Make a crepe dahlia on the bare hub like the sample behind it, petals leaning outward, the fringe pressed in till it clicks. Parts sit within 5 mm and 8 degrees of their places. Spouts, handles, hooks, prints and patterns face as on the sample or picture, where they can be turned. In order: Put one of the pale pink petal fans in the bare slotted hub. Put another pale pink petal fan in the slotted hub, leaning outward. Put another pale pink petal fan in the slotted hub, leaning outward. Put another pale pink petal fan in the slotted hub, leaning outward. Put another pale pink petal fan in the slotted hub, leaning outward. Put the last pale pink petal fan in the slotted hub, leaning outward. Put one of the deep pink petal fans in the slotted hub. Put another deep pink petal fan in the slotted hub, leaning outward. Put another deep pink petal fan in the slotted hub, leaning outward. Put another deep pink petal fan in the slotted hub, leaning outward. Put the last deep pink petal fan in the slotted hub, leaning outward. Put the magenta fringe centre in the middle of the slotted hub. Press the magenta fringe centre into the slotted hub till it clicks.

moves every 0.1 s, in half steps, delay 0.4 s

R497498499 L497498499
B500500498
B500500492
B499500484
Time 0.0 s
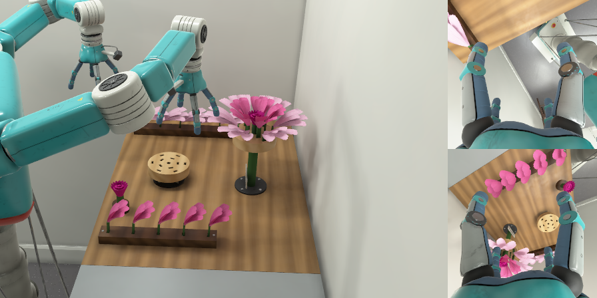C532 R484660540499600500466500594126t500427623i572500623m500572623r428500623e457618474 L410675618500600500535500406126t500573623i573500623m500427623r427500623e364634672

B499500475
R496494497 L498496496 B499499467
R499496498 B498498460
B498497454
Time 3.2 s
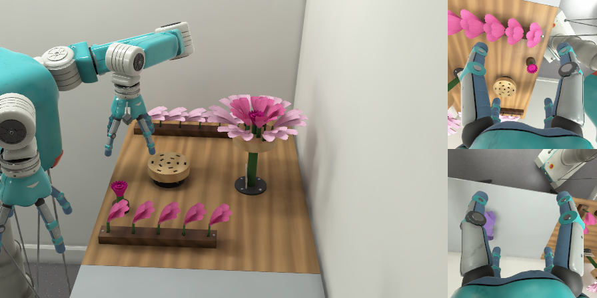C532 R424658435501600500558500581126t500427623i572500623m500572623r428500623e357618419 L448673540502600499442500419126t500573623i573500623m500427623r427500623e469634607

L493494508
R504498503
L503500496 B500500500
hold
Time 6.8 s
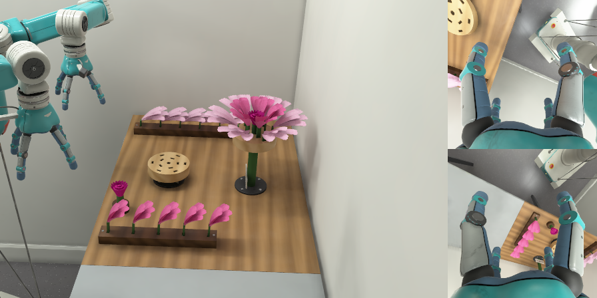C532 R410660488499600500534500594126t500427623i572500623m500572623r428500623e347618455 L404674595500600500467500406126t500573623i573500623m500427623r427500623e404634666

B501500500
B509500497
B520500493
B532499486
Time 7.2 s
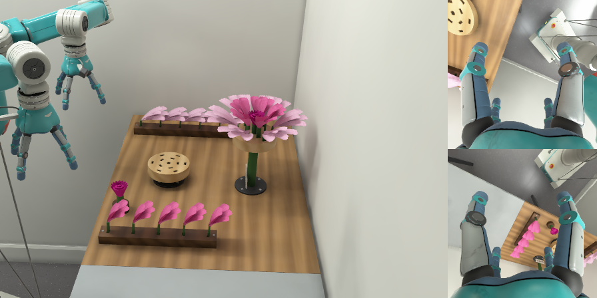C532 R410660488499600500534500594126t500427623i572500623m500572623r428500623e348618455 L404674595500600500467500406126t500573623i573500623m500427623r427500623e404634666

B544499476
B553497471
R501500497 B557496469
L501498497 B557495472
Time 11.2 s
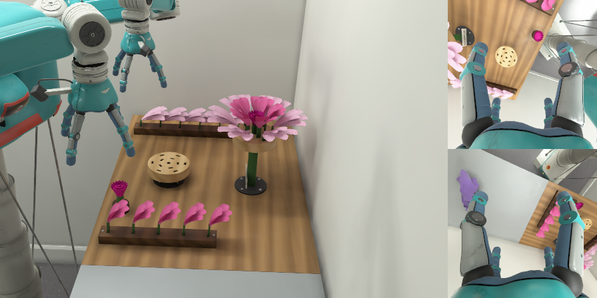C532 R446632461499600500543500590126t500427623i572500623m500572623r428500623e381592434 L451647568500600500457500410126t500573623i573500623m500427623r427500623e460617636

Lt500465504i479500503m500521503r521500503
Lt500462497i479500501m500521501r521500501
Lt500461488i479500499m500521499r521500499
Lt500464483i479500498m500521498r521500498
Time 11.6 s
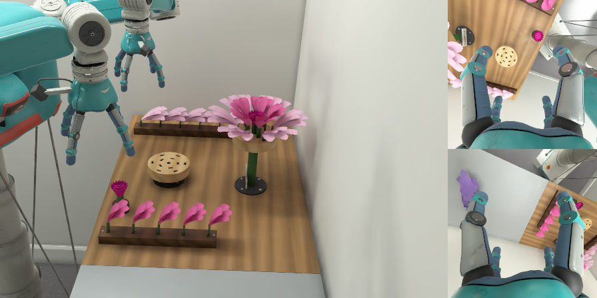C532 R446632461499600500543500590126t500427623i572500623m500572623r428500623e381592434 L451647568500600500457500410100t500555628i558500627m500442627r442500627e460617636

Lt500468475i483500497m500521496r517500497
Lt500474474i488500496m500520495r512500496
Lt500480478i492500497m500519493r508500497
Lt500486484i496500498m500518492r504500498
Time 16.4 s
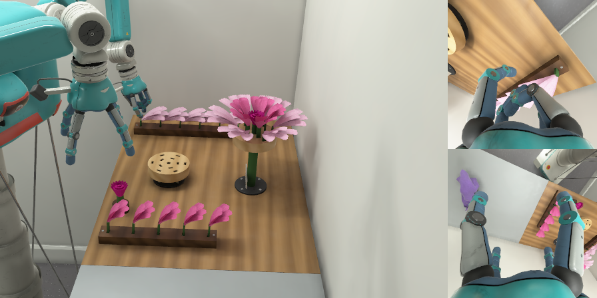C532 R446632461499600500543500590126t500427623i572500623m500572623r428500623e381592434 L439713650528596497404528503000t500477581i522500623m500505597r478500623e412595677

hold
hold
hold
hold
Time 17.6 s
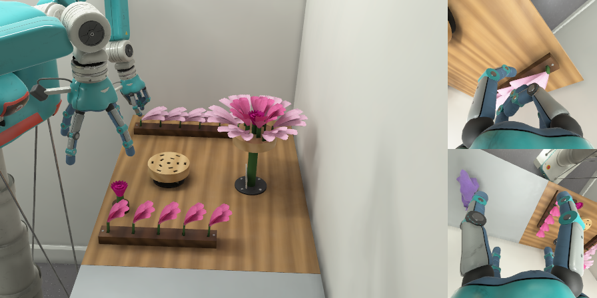C532 R446632461499600500543500590126t500427623i572500623m500572623r428500623e381592434 L438713651528596500404528501000t500477581i522500623m500505596r478500623e412595677

L477540555
L489544544
L502542526
L512536510
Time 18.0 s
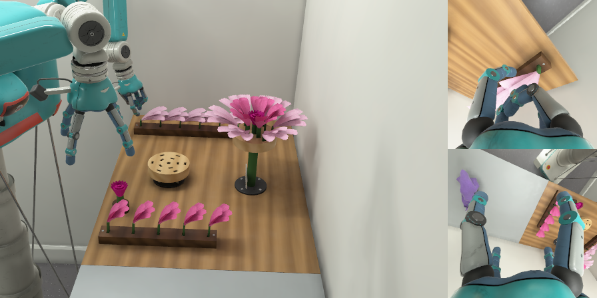C532 R446632461499600500543500590126t500427623i572500623m500572623r428500623e381592434 L433719661528596500404528501000t500477581i522500623m500505597r478500623e412597678

L513524503
L510514502
hold
hold
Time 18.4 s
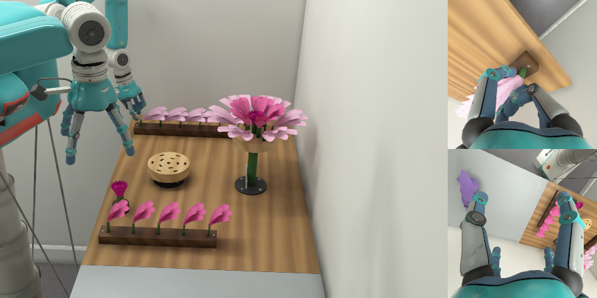C532 R446632461499600500543500590126t500427623i572500623m500572623r428500623e381592434 L434727666527596500404527501000t500477581i522500623m500505597r478500623e415605680

L500498500
hold
Lm500508489
L500502500t500500504
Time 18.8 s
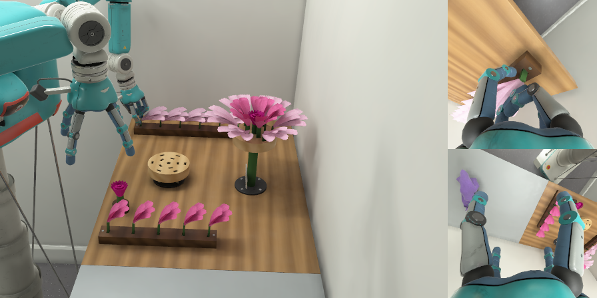C532 R446632461499600500543500590126t500427623i572500623m500572623r428500623e380592434 L435729666527596500404527501000t500477580i522500623m500505596r478500623e416607680

L503506501
L503508501m500508488
L503506501
hold
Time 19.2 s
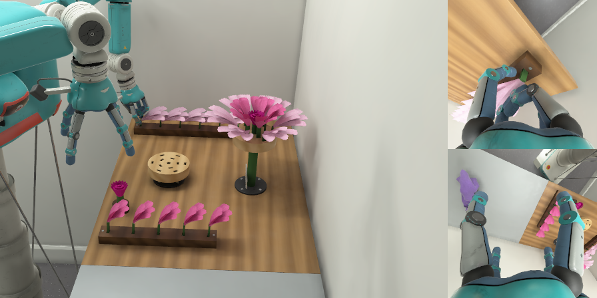C532 R446632461499600500543500590126t500427623i572500623m500572623r428500623e380592434 L435730666528596500404528501000t500477580i522500623m500505597r478500623e417607680

L500500500
Lt500500505
L498498501
hold
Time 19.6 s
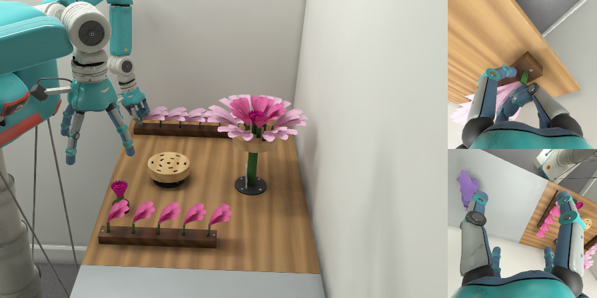C532 R446632461499600500543500590126t500427623i572500623m500572623r428500623e381592434 L436731666528596500404528501000t500477580i522500623m500505596r478500623e417609680

Li491500500r509500500
Lt500500504i490500500r510500500
Li490500499r510500499
Li488500496r512500496
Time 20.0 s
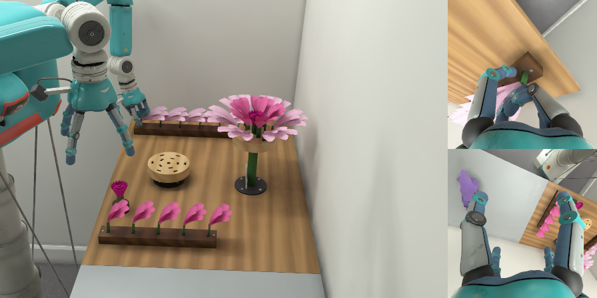C532 R446632461499600500543500590126t500427623i572500623m500572623r428500623e381592434 L436732666528596500404528501000t500477580i522500623m500505597r478500623e417609680

Li487500495r513500495
Lt500500505i487500495r513500495
Li487500495r513500495
Li487500494r513500494
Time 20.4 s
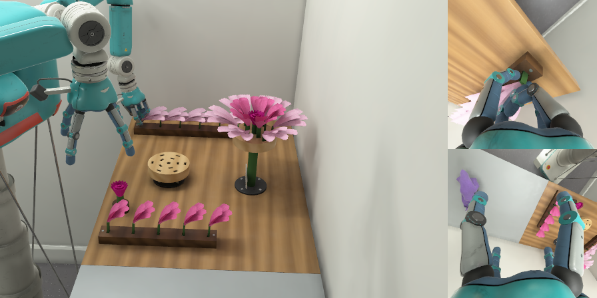C532 R446632461499600500543500590126t500427623i572500623m500572623r428500623e381592434 L436732666527596500404527501000t500477580i511500623m500505596r489500623e417609680

Li487500493
Lr513500493
hold
Lt500500504
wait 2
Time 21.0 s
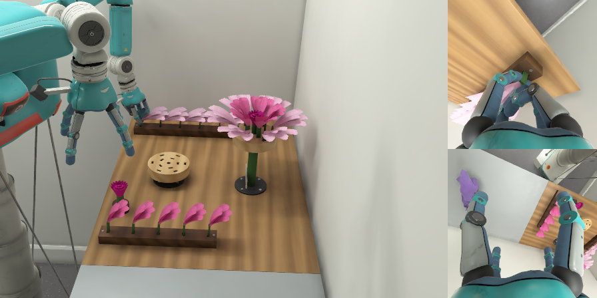C532 R446632461499600500543500590126t500427623i572500623m500572623r428500623e380592434 L436731666528596500404528501000t500477580i510500623m500505597r490500623e417609680

L500492500
L500482500
L504468498499498498500
L507456492
L519444476500500496500
L535438459500502491500
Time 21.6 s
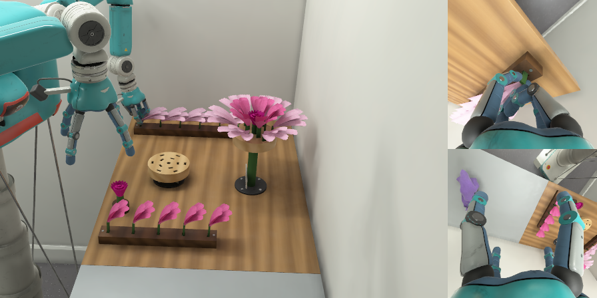C532 R446632461499600500543500590126t500427623i572500623m500572623r428500623e380592434 L436731666527596500404527501000t500477580i510500623m500505596r490500623e417608680

L550440436500500487500
L560446415500500487500
L562460398499500489500
L561474387499500494500
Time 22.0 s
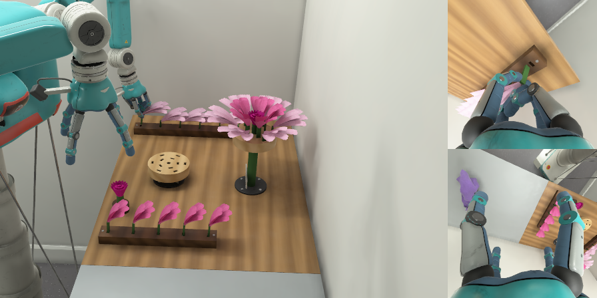C532 R446632461499600500543500590126t500427623i572500623m500572623r428500623e381592434 L440719661531595500405531501000t500477580i509500623m500505596r491500623e413599678

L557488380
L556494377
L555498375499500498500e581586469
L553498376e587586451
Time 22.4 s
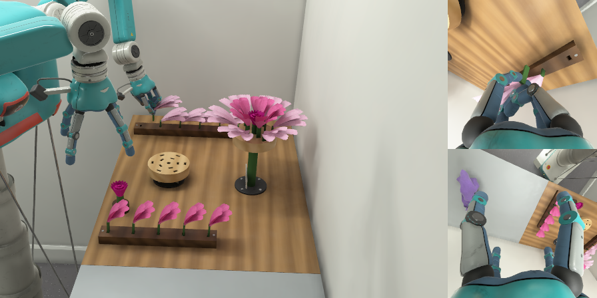C532 R446632461499600500543500590126t500427623i572500623m500572623r428500623e381592434 L452711643538592500408538500000t500477580i509500623m500505596r491500623e417601678

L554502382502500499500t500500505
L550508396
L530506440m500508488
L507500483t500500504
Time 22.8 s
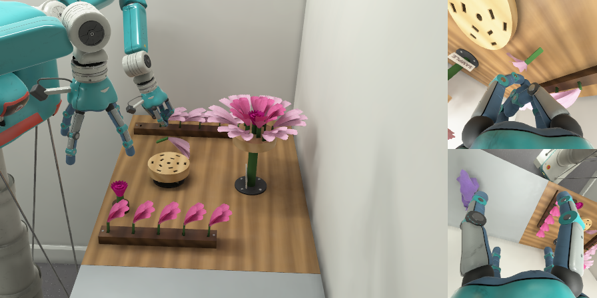C532 R446632461499600500543500590126t500427623i572500623m500572623r428500623e380592434 L466710613539592499408539500000t500477580i505500621m500505596r495500621e433620672

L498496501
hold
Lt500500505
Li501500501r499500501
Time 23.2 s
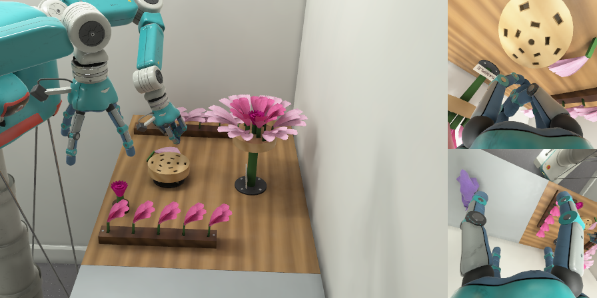C532 R446632461499600500543500590126t500427623i572500623m500572623r428500623e380592434 L474711599539592501408539501000t500477580i505500621m500505596r495500621e443630663

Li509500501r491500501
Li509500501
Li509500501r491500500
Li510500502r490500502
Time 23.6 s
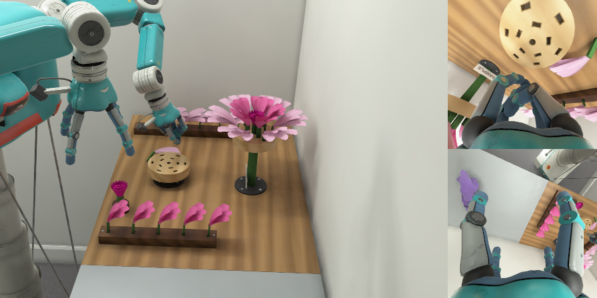C532 R446632461499600500543500590126t500427623i572500623m500572623r428500623e381592434 L474711599539592500408539501000t500477580i505500621m500506596r495500621e443629663

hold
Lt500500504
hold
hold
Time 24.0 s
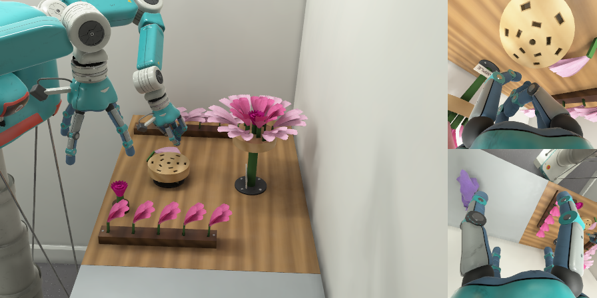C532 R446632461499600500543500590126t500427623i572500623m500572623r428500623e381592434 L473711599539592500408539501000t500477580i513500622m500505596r487500622e443629663

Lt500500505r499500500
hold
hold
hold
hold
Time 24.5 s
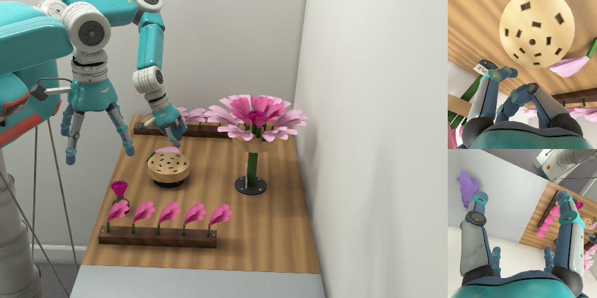C532 R446632461499600500543500590126t500427623i572500623m500572623r428500623e381592434 L473711599539592500408539501000t500477580i520500623m500506596r480500623e443629663

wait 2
L491500509500498504500t500500504
L484502517499494512500
L472508533496490522500
L462514549494486532500t500499505
L452520561492482540500
L448524565489480544500
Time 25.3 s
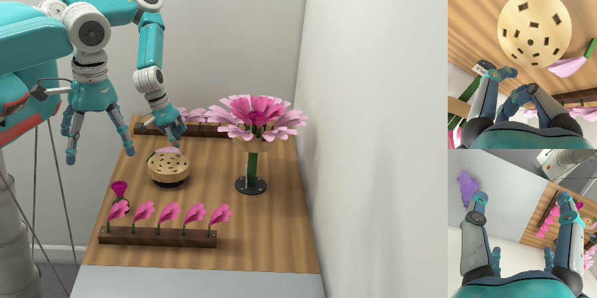C532 R446632461499600500543500590126t500427623i572500623m500572623r428500623e381592434 L471712601533594500406533498000t500477580i520500623m500506596r480500623e442629664

L449528562488482542500t500500505
L455530552487484540500
L467536537486488534500
L480542522487492527500
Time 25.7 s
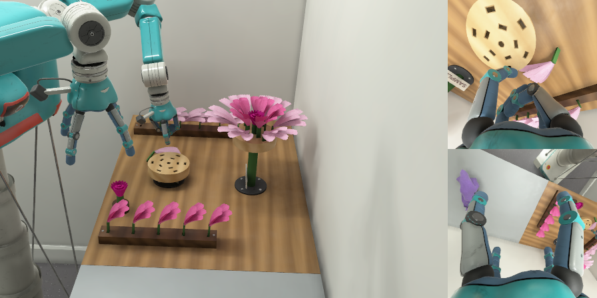C532 R446632461499600500543500590126t500427623i572500623m500572623r428500623e381592434 L460717614504600496401504483000t500476580i520500623m500506596r480500623e436622670

L488544508490498519500
L494538501491500514500
L495528498493500508500
L497516499496500505500
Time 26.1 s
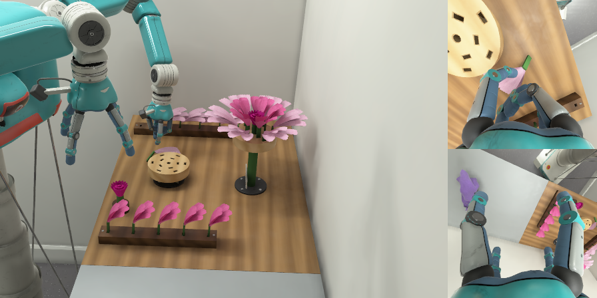C532 R446632461499600500543500590126t500427623i572500623m500572623r428500623e381592434 L454725621484598487405481477000t500477580i520500623m500506596r480500623e433623672

hold
L500500500
hold
hold
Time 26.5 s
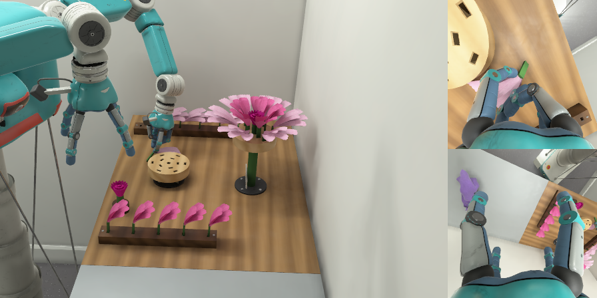C532 R446632461499600500543500590126t500427623i572500623m500572623r428500623e380592434 L453732621477595481406473478000t500477580i520500623m500506596r480500623e435629671

L496502497503502501500
L495506494504504503500
L494508492505504504500
L496508493504504503500
L497504495
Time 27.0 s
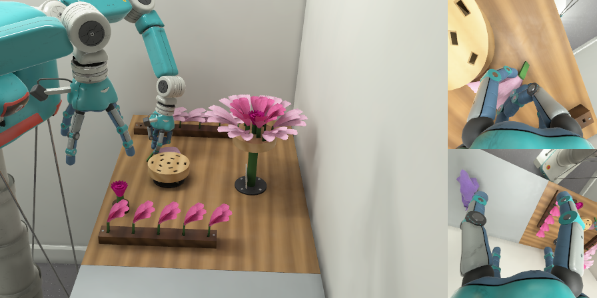C532 R446632461499600500543500590126t500427623i572500623m500572623r428500623e380592434 L453732620476596482406473479000t500477580i520500623m500506596r480500623e435630670

hold
hold
Li489500499r509500500
Lr511500499
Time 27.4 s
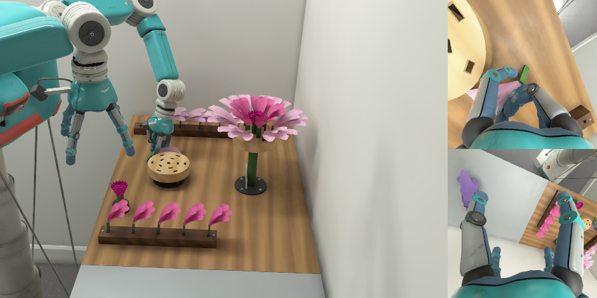C532 R446632461499600500543500590126t500427623i572500623m500572623r428500623e380592434 L452734619474595485406471480000t500477580i520500623m500506596r480500623e437632669

Li489500498r511500498
Li487500495r513500495
Li486500494r514500494
Lr514500494
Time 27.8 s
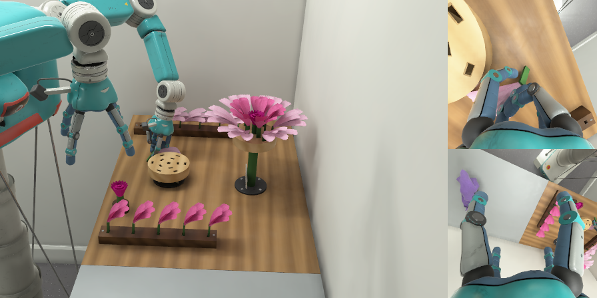C532 R446632461499600500543500590126t500427623i572500623m500572623r428500623e381592434 L452734619474595485406471480000t500477580i512500623m500506596r487500623e437632669

hold
Li487500493r514500493
Lr513500493
hold
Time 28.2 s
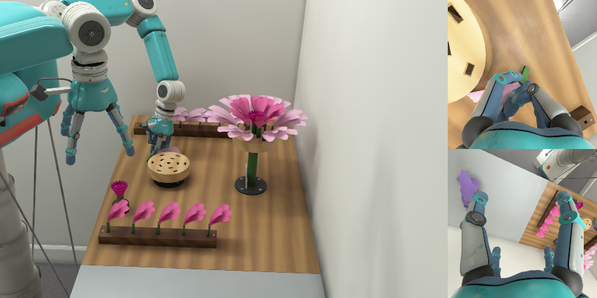C532 R446632461499600500543500590126t500427623i572500623m500572623r428500623e381592434 L452734619474595485406471480000t500477580i510500623m500506596r489500623e437632669

hold
L498490501
L498480501502500495500
L499460498506502481500
L501442493512506467500
L510428484518508452500
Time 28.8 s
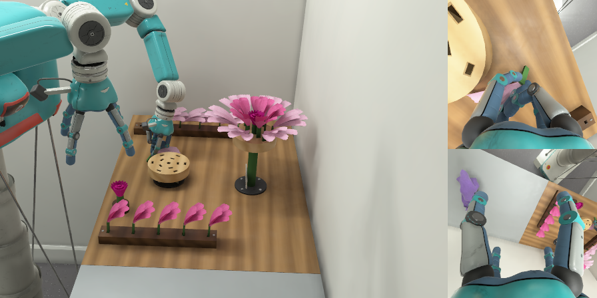C532 R446632461499600500543500590126t500427623i572500623m500572623r428500623e381592434 L452734619474595485406471480000t500477580i509500623m500506596r490500624e437632669

L521422471519510441500
L540430450517512442500
L557446432512514449500e536524470
L571468420506516463500e551538451
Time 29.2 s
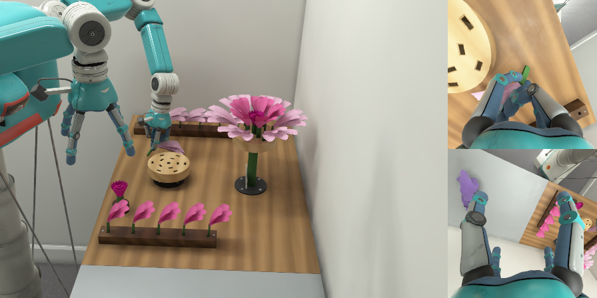C532 R446632461499600500543500590126t500427623i572500623m500572623r428500623e381592434 L454723617496600494402495482000t500477580i509500623m500506596r490500623e434623671

L578490419501516477500
L567506434502512486500
L550514454501508493500
L533518476500506496500
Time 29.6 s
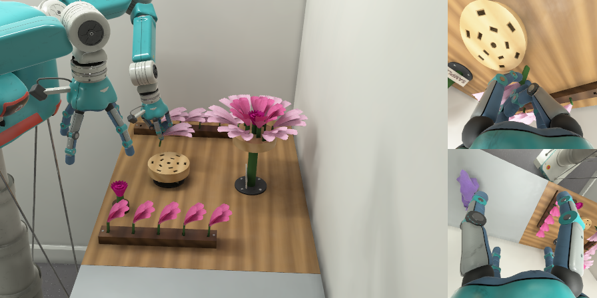C532 R446632461499600500543500590126t500427623i572500623m500572623r428500623e381592434 L466711604532595502405532494000t500477580i509500623m500506596r490500623e440626666

L517516494
L504510500
hold
hold
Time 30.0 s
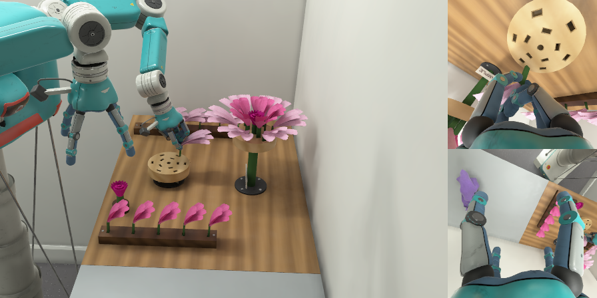C532 R446632461499600500543500590126t500427623i572500623m500572623r428500623e380592434 L478714594538592500408538500000t500477580i509500623m500506596r490500623e447633658

hold
L498498501501500497500
L495502498500498496500
L495504498500498496500
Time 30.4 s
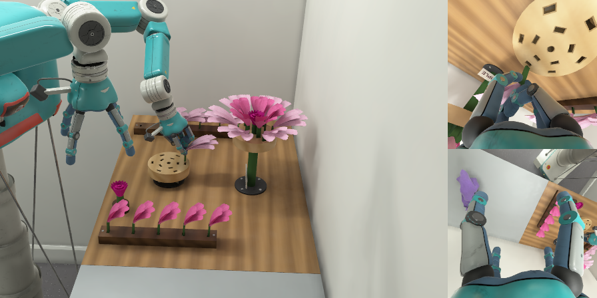C532 R446632461499600500543500590126t500427623i572500623m500572623r428500623e380592434 L479716593539592500408539501000t500477580i509500623m500506596r490500623e447635657

L497506499501498497500
L499508503
L499510503
L501508502
